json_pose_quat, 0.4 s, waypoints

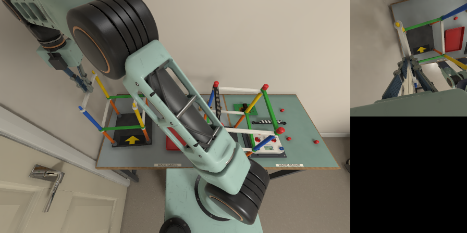R 405 498 382, 0 0 -100, 7 -100 0, 11. Base. Head 0 57. Camera -10 135 807, 54 0 -84, 0 -100 0
{"arm": {"position": [0.405, 0.498, 0.382], "rotation": [0.001, -0.999, -0.034, 0.001], "gripper": 0.011}, "base": [0.000, 0.000, 0.000], "head": [-0.002, 1.002]}

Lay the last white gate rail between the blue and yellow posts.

{"arm": {"position": [0.405, 0.498, 0.376], "rotation": [-0.001, -0.999, -0.034, 0.001], "gripper": 0.000}, "head": [-0.003, 1.000]}
